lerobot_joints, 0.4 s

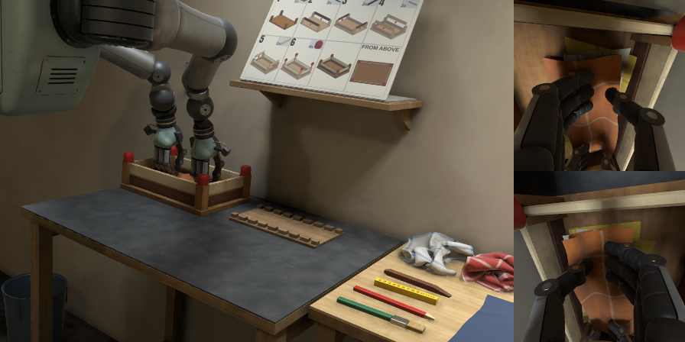R joints 87 -1 -120 52 -59 1 -23, 697 -50 61, 27 -7 -96, -95 15 -27, 14, tips 0 -17 145, 23 15 147, 0 15 147, -23 15 147. L joints 88 10 -120 55 -51 4 -48, 723 107 66, 28 -4 -96, 95 -15 28, 14, tips 0 17 145, 23 -15 146, 0 -15 147, -23 -15 147. Torso joints 790. Base. Camera -617 -862 480, 87 44 -24, 47 -88 9
{"right_j1.pos": 87.3, "right_j2.pos": -0.7, "right_j3.pos": -120.3, "right_j4.pos": 51.7, "right_j5.pos": -58.6, "right_j6.pos": 0.7, "right_j7.pos": -23.0, "right_grip.pos": 11, "right_thumb_x.pos": 0.0, "right_thumb_y.pos": -16.8, "right_thumb_z.pos": 145.1, "right_index_x.pos": 23.0, "right_index_y.pos": 14.9, "right_index_z.pos": 146.5, "right_middle_x.pos": 0.0, "right_middle_y.pos": 15.0, "right_middle_z.pos": 146.7, "right_ring_x.pos": -23.0, "right_ring_y.pos": 14.8, "right_ring_z.pos": 146.8, "left_j1.pos": 88.1, "left_j2.pos": 9.6, "left_j3.pos": -119.6, "left_j4.pos": 55.1, "left_j5.pos": -51.4, "left_j6.pos": 3.8, "left_j7.pos": -47.7, "left_grip.pos": 11, "left_thumb_x.pos": 0.0, "left_thumb_y.pos": 16.9, "left_thumb_z.pos": 145.0, "left_index_x.pos": 23.0, "left_index_y.pos": -15.2, "left_index_z.pos": 146.4, "left_middle_x.pos": 0.0, "left_middle_y.pos": -14.6, "left_middle_z.pos": 146.6, "left_ring_x.pos": -23.0, "left_ring_y.pos": -14.9, "left_ring_z.pos": 146.5, "t1.pos": 789.8, "forward.pos": 0.0, "left.pos": 0.0, "turn_left.pos": 0.0}

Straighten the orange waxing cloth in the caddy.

{"right_j1.pos": 86.3, "right_j2.pos": -0.8, "right_j3.pos": -120.6, "right_j4.pos": 51.2, "right_j5.pos": -57.8, "right_j6.pos": 0.0, "right_j7.pos": -23.1, "right_grip.pos": 12, "right_thumb_x.pos": 0.0, "right_thumb_y.pos": -17.8, "right_thumb_z.pos": 145.4, "right_index_x.pos": 23.0, "right_index_y.pos": 14.3, "right_index_z.pos": 146.9, "right_middle_x.pos": 0.0, "right_middle_y.pos": 15.0, "right_middle_z.pos": 146.6, "right_ring_x.pos": -23.0, "right_ring_y.pos": 14.2, "right_ring_z.pos": 147.1, "left_j1.pos": 87.3, "left_j2.pos": 9.4, "left_j3.pos": -119.8, "left_j4.pos": 54.3, "left_j5.pos": -50.8, "left_j6.pos": 3.7, "left_j7.pos": -48.0, "left_grip.pos": 11, "left_thumb_x.pos": 0.0, "left_thumb_y.pos": 16.2, "left_thumb_z.pos": 145.3, "left_index_x.pos": 23.0, "left_index_y.pos": -15.3, "left_index_z.pos": 146.3, "left_middle_x.pos": 0.0, "left_middle_y.pos": -14.5, "left_middle_z.pos": 146.7, "left_ring_x.pos": -23.0, "left_ring_y.pos": -15.2, "left_ring_z.pos": 146.7, "t1.pos": 789.8, "forward.pos": 0.0, "left.pos": 0.1, "turn_left.pos": 0.0}
